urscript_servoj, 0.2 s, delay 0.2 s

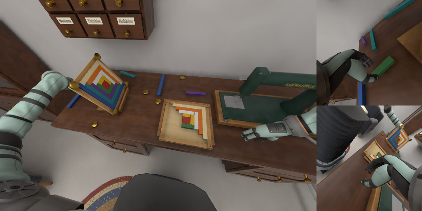R joints 21 83 -13 116 136 -81 -41, 398 -306 77, 0 0 -100, 0 100 0, 26, tips 13 20 104, 20 59 105, 6 59 105. L joints 26 69 -4 76 75 -67 37, 563 571 41, 0 0 -100, -94 -34 0, 32, tips 13 -17 104, 20 -61 105, 5 -62 105. Torso joints 168. Base. Head 11 41. Camera 200 10 514, 56 15 -81, 19 -98 -5
servoj([0.3594, 1.4527, -0.2305, 2.0309, 2.3763, -1.4069, -0.7076]) # right
rq_move(174) # right
set_thumb([0.013, 0.020, 0.104]) # right
set_index([0.020, 0.059, 0.105]) # right
set_middle([0.006, 0.059, 0.105]) # right
servoj([0.4503, 1.2066, -0.0742, 1.3338, 1.3146, -1.1631, 0.6531]) # left
rq_move(155) # left
set_thumb([0.013, -0.017, 0.104]) # left
set_index([0.020, -0.061, 0.105]) # left
set_middle([0.005, -0.062, 0.105]) # left
set_torso([0.168])
set_base([0.000, 0.000, 0.0000])
set_head([0.2000, 0.7222])

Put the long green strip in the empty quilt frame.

set_thumb([0.012, 0.021, 0.104]) # right
set_index([0.020, 0.058, 0.105]) # right
set_middle([0.006, 0.058, 0.105]) # right
servoj([0.4524, 1.2030, -0.0777, 1.3318, 1.3072, -1.1620, 0.6588]) # left
set_base([0.000, 0.000, 0.0004])
